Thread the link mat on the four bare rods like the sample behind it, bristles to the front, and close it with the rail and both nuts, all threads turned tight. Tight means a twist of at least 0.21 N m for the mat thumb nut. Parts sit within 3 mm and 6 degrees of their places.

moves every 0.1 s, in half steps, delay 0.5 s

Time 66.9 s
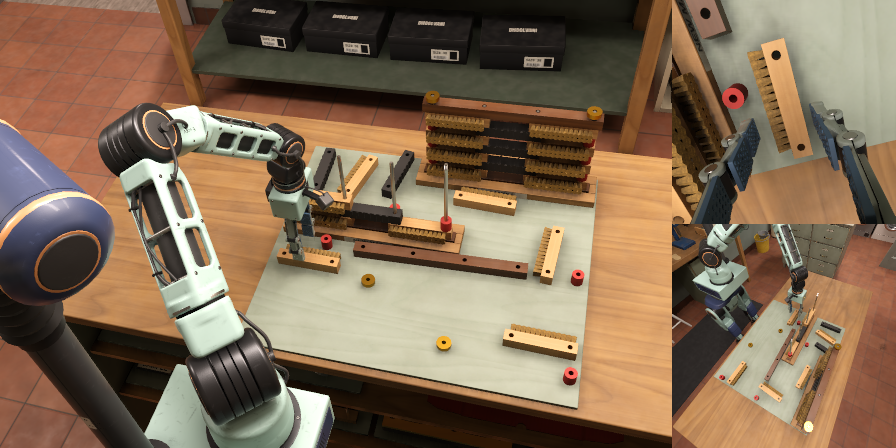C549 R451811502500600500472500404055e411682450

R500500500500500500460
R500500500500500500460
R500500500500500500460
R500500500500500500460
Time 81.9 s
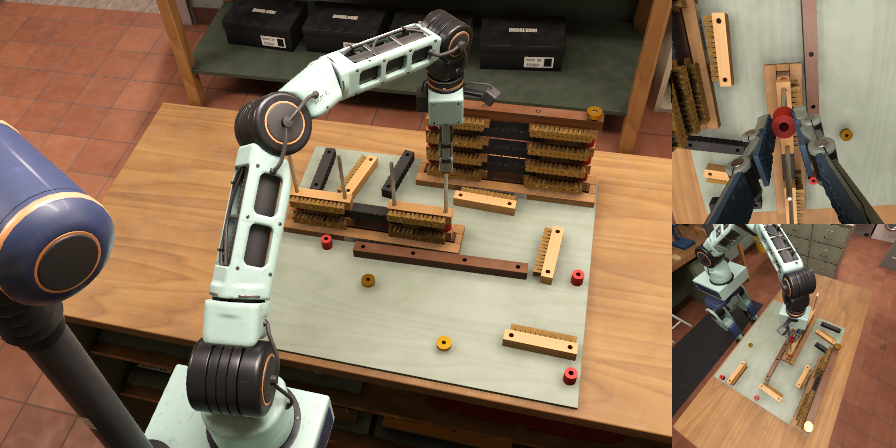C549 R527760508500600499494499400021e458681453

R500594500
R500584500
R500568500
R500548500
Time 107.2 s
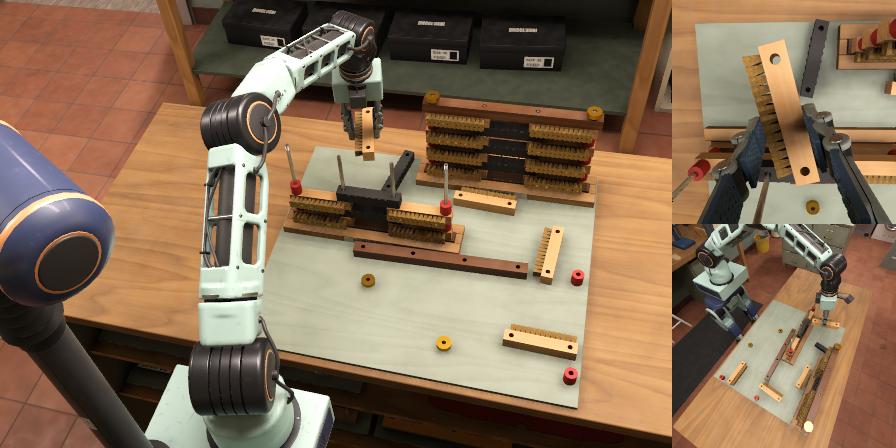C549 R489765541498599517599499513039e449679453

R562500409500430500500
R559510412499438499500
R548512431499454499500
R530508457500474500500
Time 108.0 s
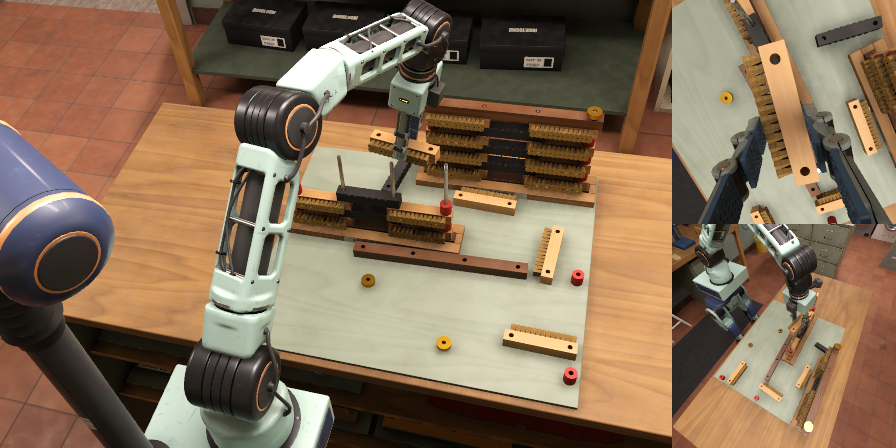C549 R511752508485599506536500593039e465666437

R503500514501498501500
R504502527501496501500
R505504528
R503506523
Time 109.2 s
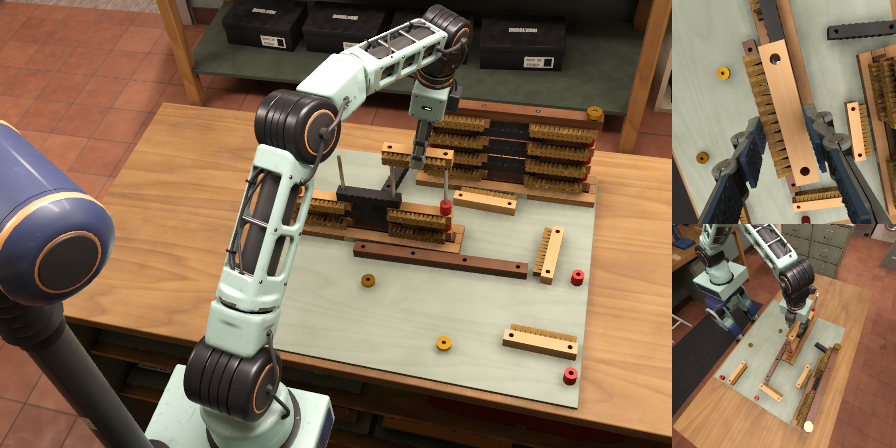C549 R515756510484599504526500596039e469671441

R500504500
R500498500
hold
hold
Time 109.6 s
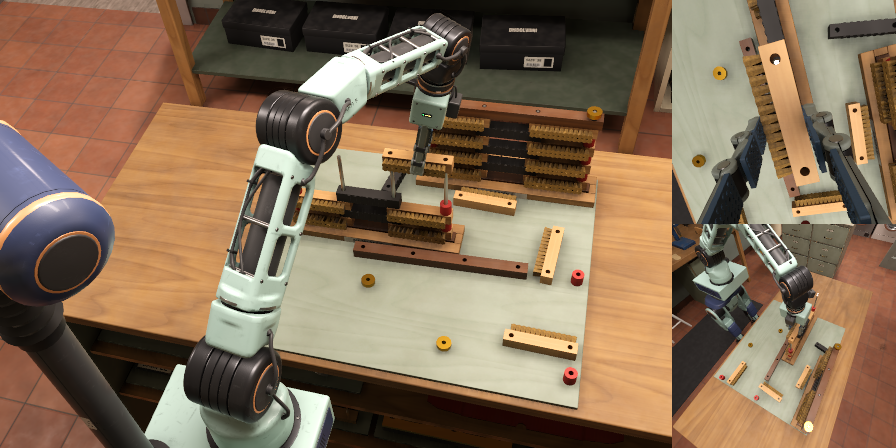C549 R515759510485599504526500596039e469672441

R500516500
R500536500
R500566500
R500588500
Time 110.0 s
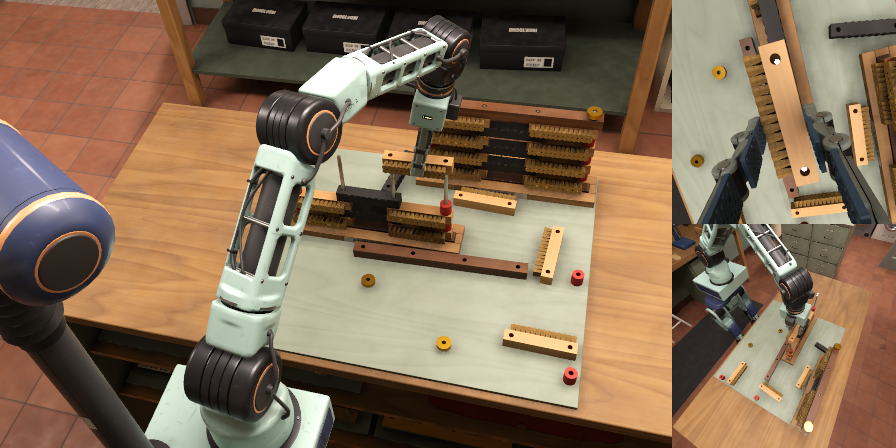C549 R515760510484599504526500597039e469672441

R500584503
R500570503e504526518
R500546500e500516514
R500526500500500500513
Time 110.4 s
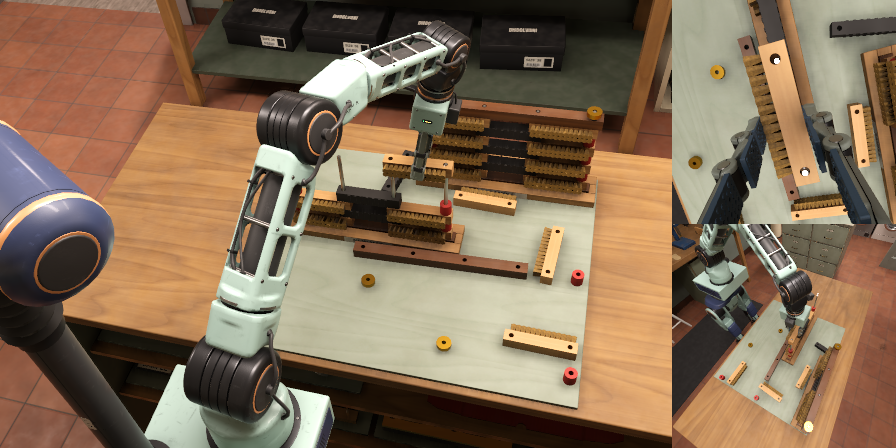C549 R515766510484599504526500597039e470674443

R500510500
hold
hold
hold
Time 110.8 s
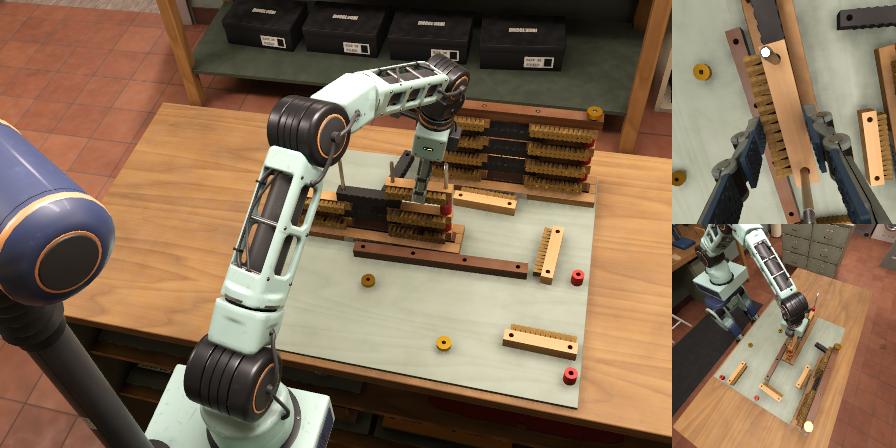C549 R515783510484599504526500597039e472679447

hold
R500480500
R500456500
R500422500
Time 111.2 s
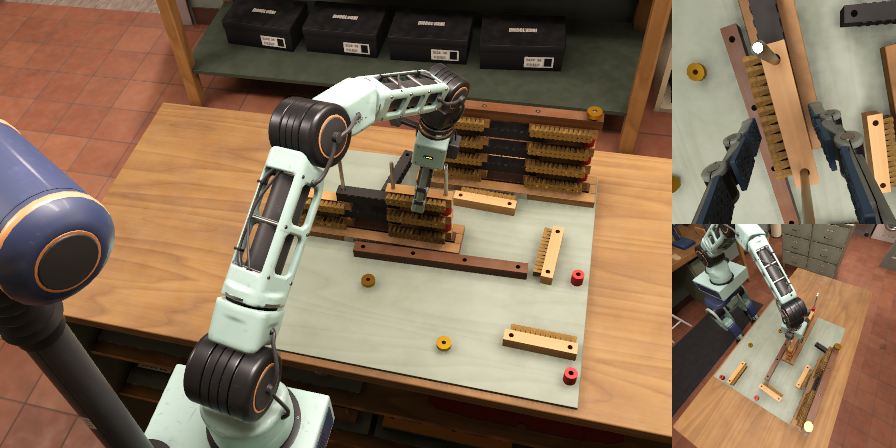C549 R515785510484599504526500597052e472680447

R501398499500502497500
R510384485499502496500
R522392471
R545424443497500497500e500468466
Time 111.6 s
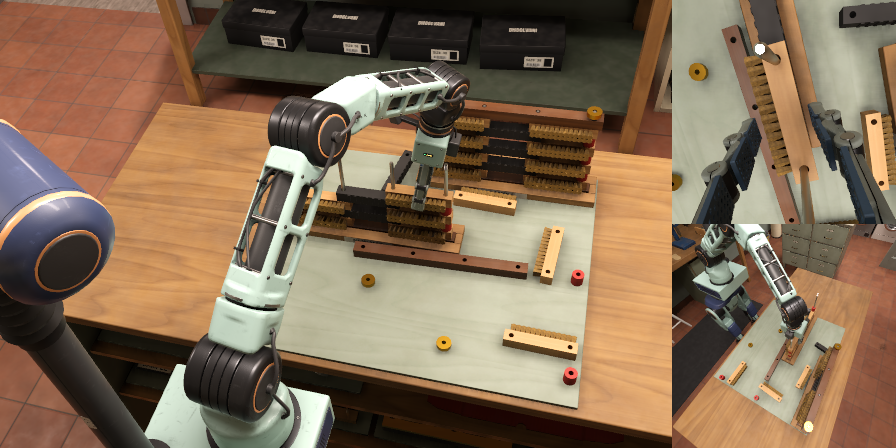C549 R515780510484599504526500597052e471678446

R563462419499502496503e506472463
R571502409499502496503e513478465
R573530406497502494503
R569554413497500494500
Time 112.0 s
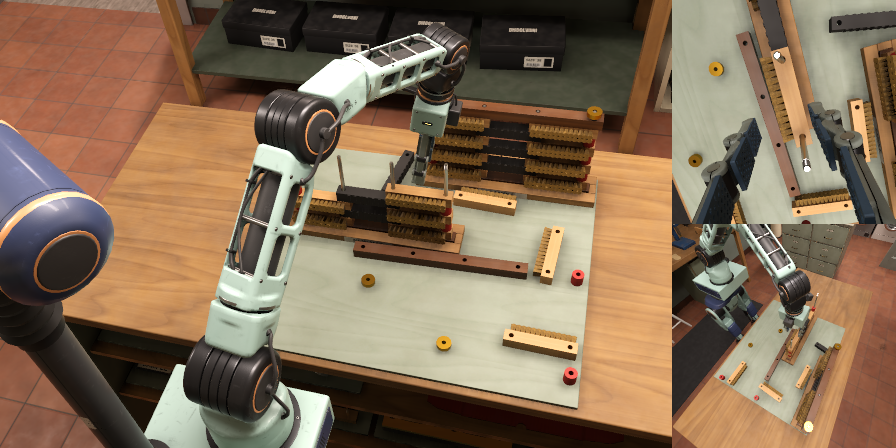C549 R518755505487599504527500596052e469669439

R565568417497500494500
R560576422497502494500
R558578424497502494500
R559578426499502493500
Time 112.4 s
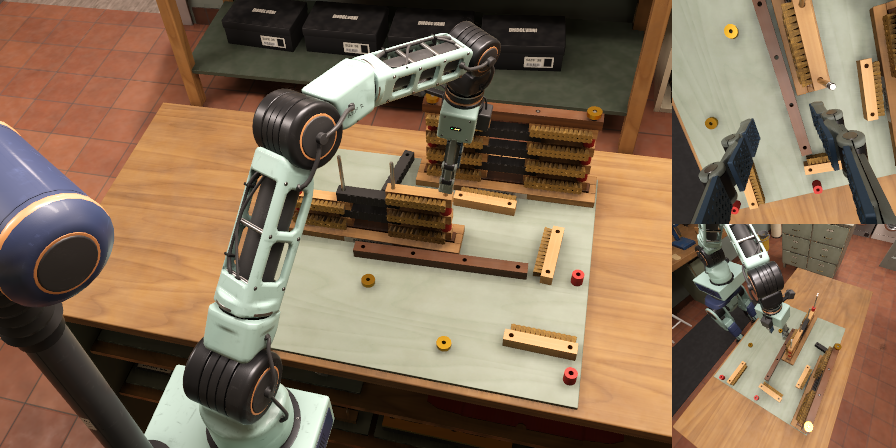C549 R531755488490599503528500596056e472664432

R559576426
R559578423499500496500
R559578426497500494500e542532498
R558576427499502493500e545534498
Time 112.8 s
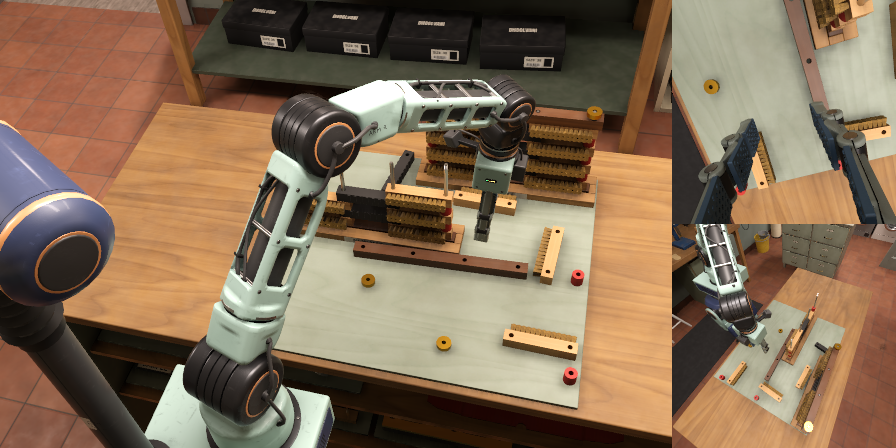C549 R545771470494600502529500596056e479666429

R553570431e545534492
R540554447499500496500e538528491
R526536466e524520493
R512514486
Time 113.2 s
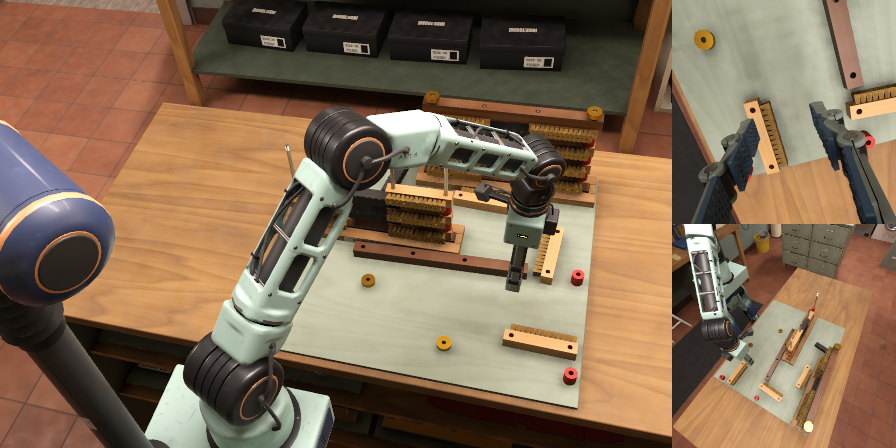C549 R558789453497600501529500596056e489672427

hold
hold
hold
R500520500
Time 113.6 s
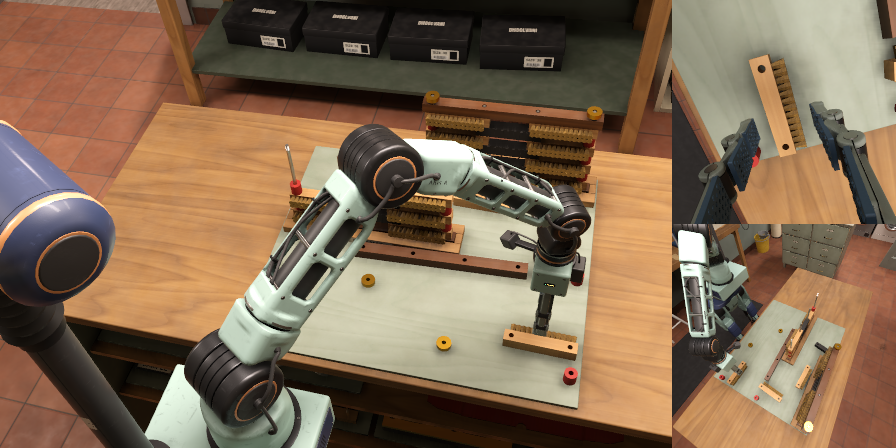C549 R566801441499600500530500596056e497678426

R501542499
R501558499
R501562499
R501550499
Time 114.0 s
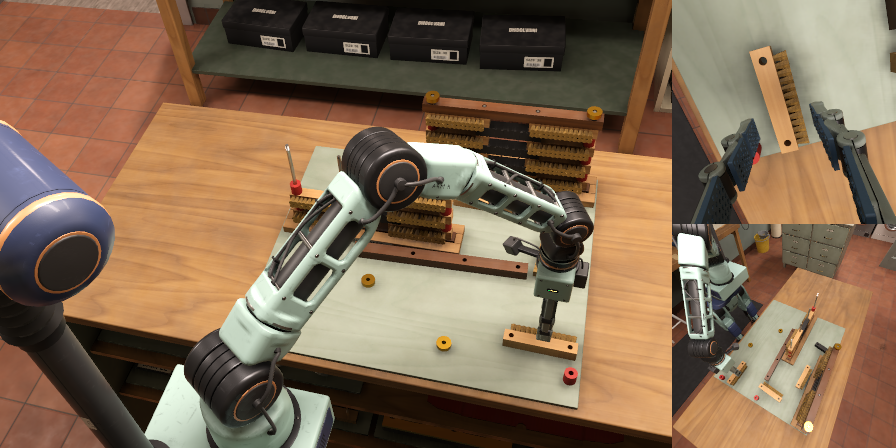C549 R567801441500600500530500596056e497678426

R500528500
R499512501
hold
hold
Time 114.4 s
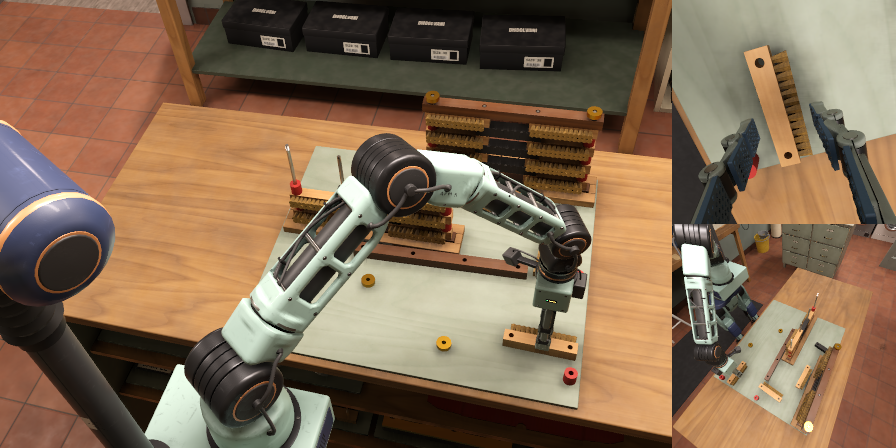C549 R567813441500600500530500596056e502685427

hold
hold
R500500500500500500460
R500500500500500500460
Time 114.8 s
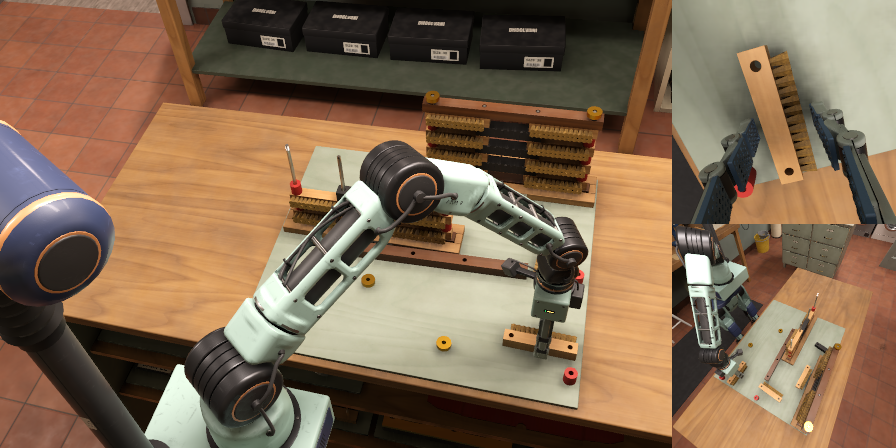C549 R567817441500600500530500595056e503687427

R500500500500500500460
R500500500500500500460
R500500500500500500490
R500500500500500500490
R500498500500500500490
R496482501
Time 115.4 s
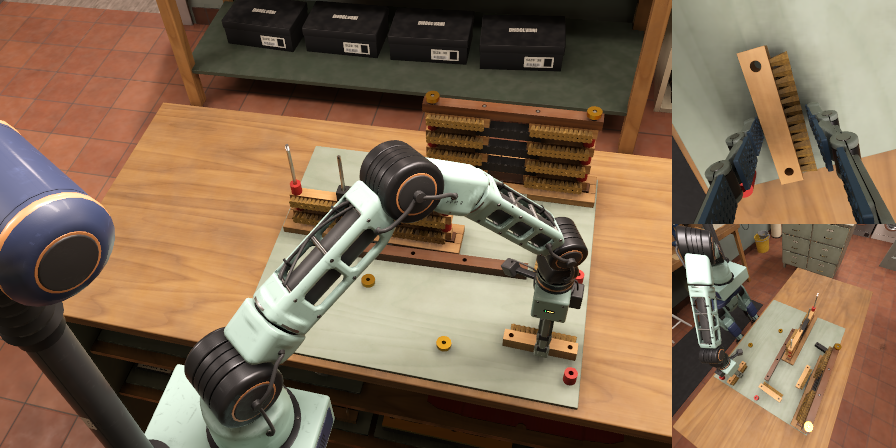C549 R567816441500600500530500596040e503687427

R484464507500504500500
R452450519500522500500e449454516
R419442534500542500500
R399442543500556500500
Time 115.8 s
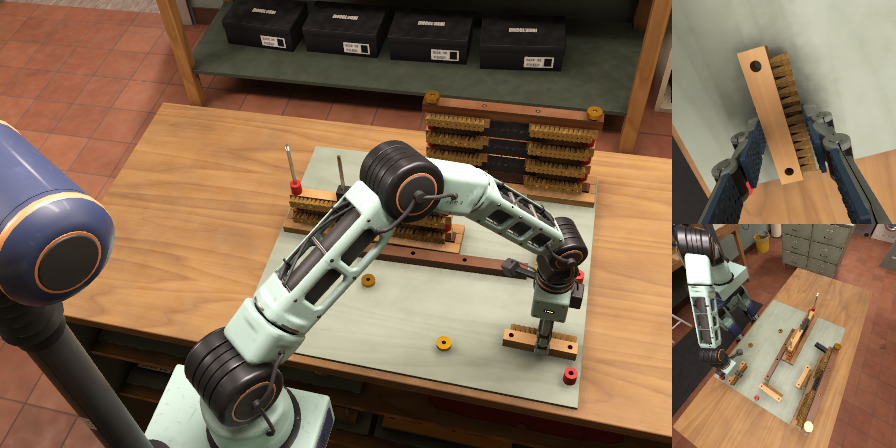C549 R567816441500600500530500595039e503687427

R392446544499564501500
R392450544499570501500
R393454545500574503500e399462523
R395454544500576503500
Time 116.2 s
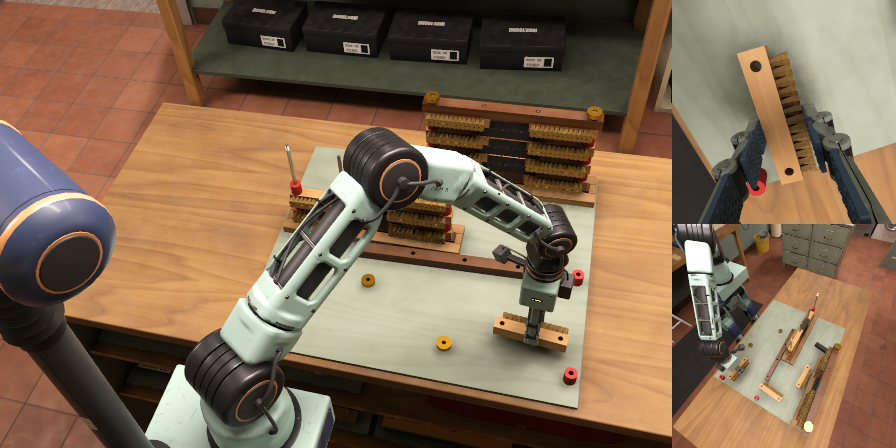C549 R557807445501600501545499589039e493677430

R398454544499578501500
R400456544499580501500
R405458545500578503500
R409458550500580503500e414488500
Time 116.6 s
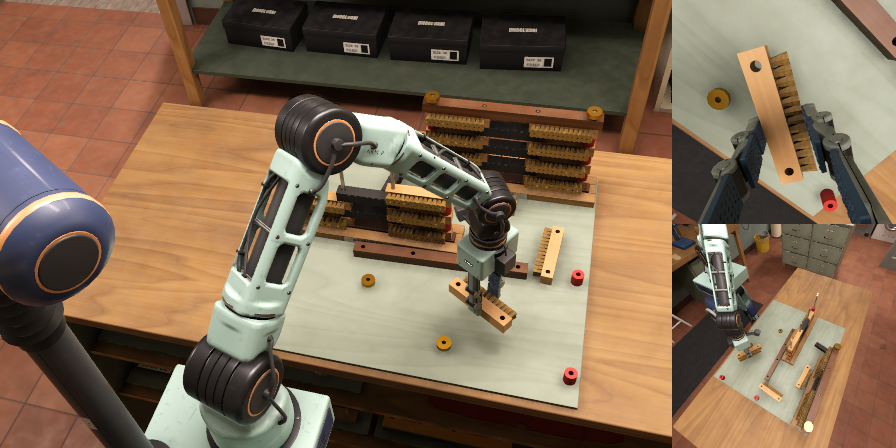C549 R531794456501600501587499549039e471666434

R414456555499580501500
R419458563499580501500
R424458568500580500500
R428458573501580501500
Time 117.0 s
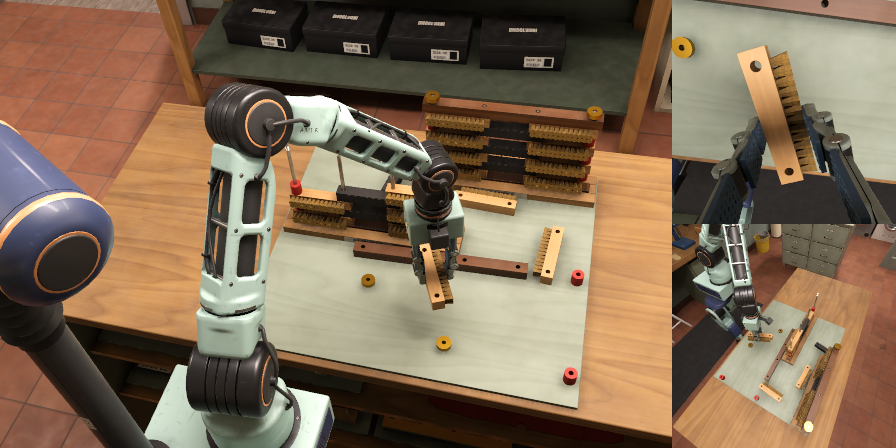C549 R512786465501600500600499500039e450660434

R427456580501580501500e433524515
R425454581500578500500e433530520
R422454587500578500500e439532520
R422452587501576501500e449534519
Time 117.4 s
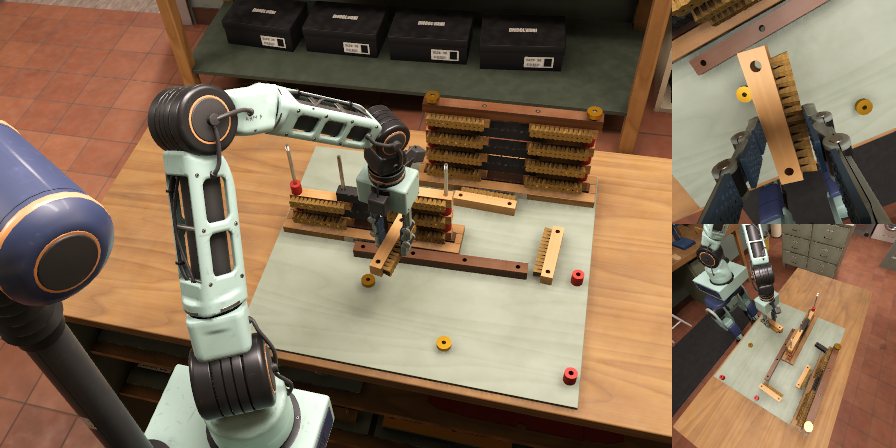C549 R495776478501600500582499443039e433659434

R424452585501572501500e456538521
R425454581501564501500
R428458578501556501500
R447468560501540501500
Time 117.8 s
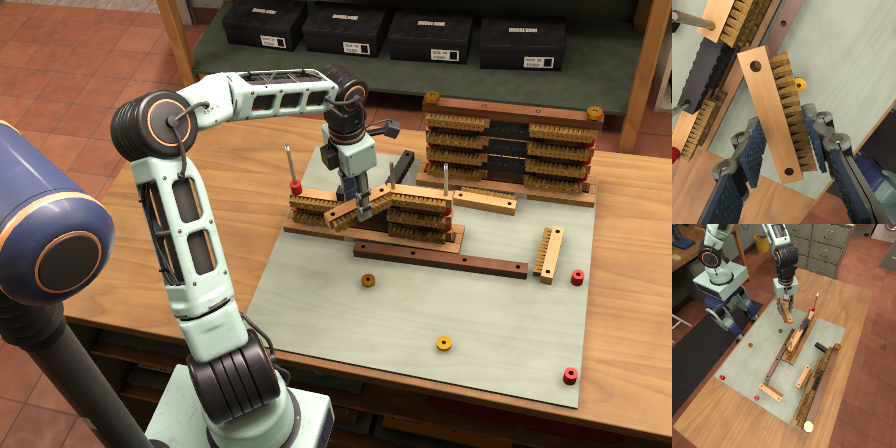C549 R476765499501600500529499404039e418665438

R466478539500524500500
R484490518501512501500
hold
hold
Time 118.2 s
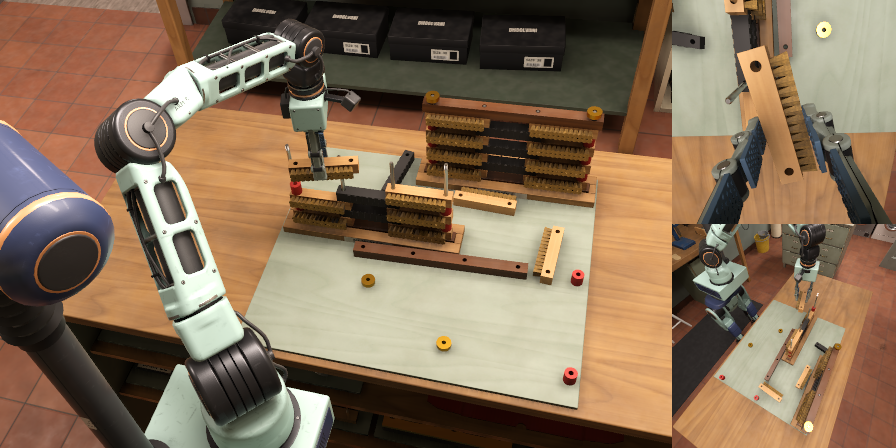C549 R462756514500600500488500401039e411673443

hold
hold
hold
R504500513501504499500
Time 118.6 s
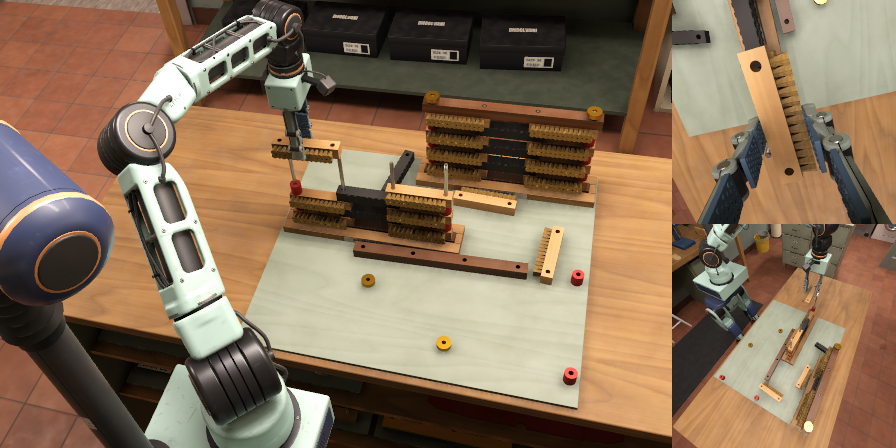C549 R457753520500600500477500403039e410676445

R508500526501506499500
R508502528500504500500
R507504521
R503508511
R500514503
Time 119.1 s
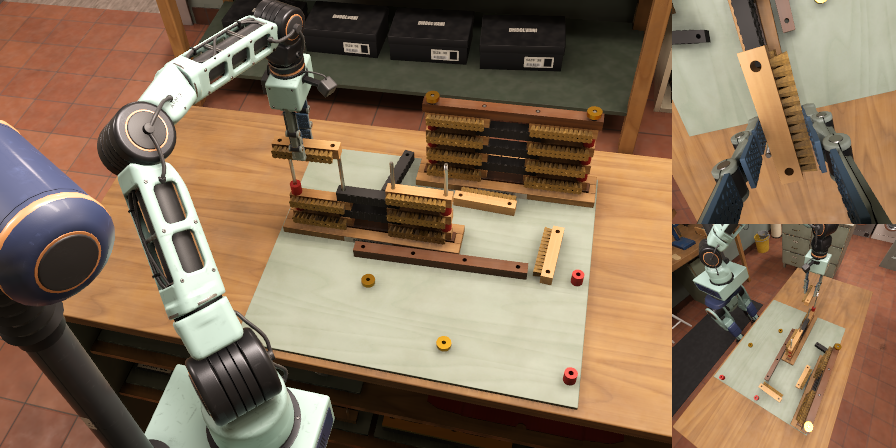C549 R458753521500600501476501403039e410676445

R500520500
R500520500
R500518500
R500516500e490510504
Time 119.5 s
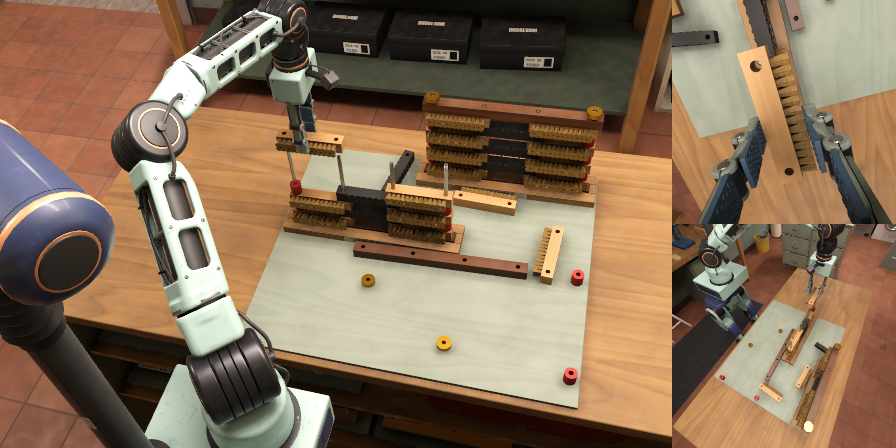C549 R459754525500600500474500403039e413679449

R500510500e491508503
hold
R500500500
hold
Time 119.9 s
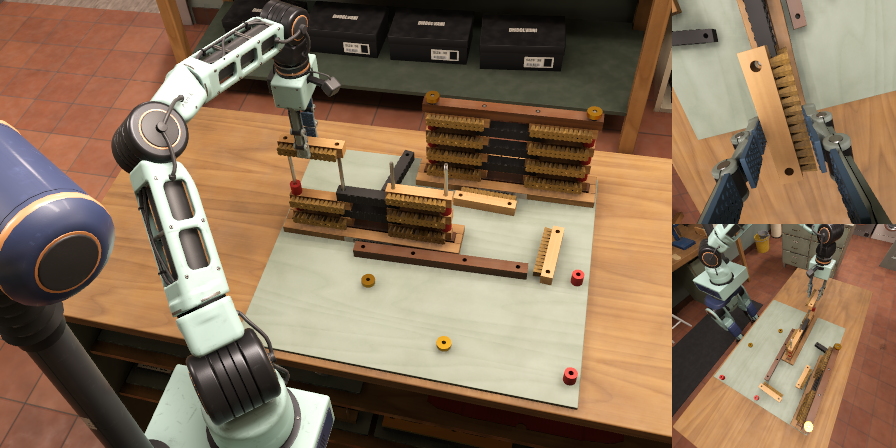C549 R459758526500600501474501403039e413680450

R500502500
R500516500
R500536500
R500564500
R500586500
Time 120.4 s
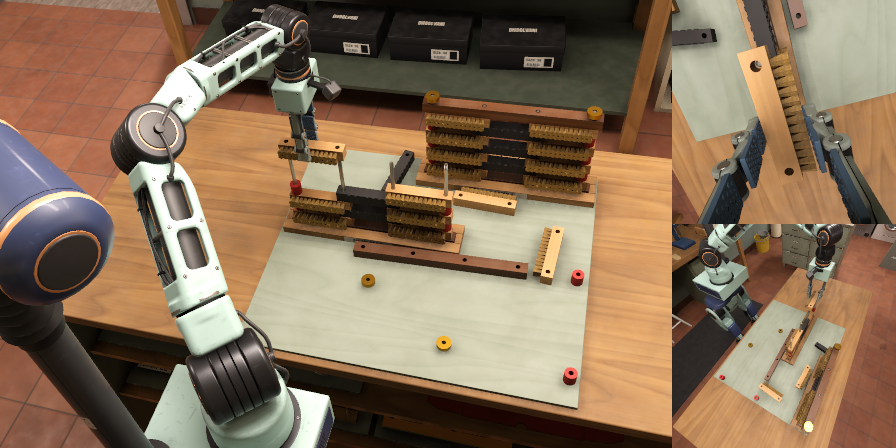C549 R459760526500600501474501403039e412681450

R500586500
R500570500e490532513
R500546500
R500526500501500499513
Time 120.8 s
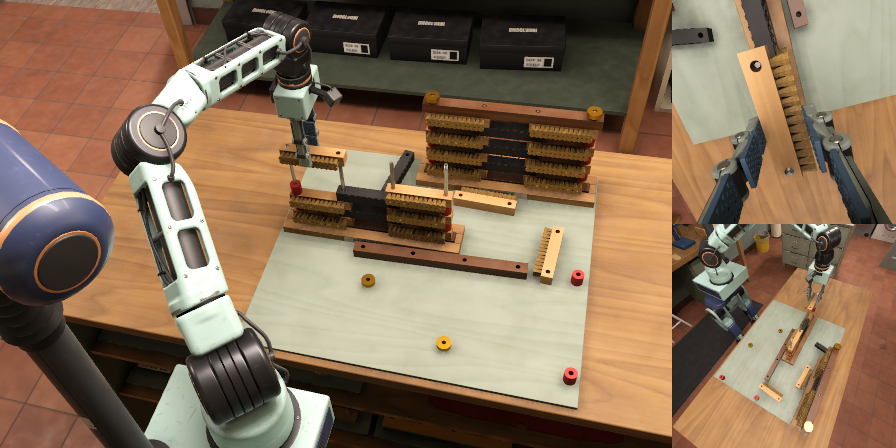C549 R459768525500600500474500403039e411684451

R500510500
R500502500500500500500
hold
hold
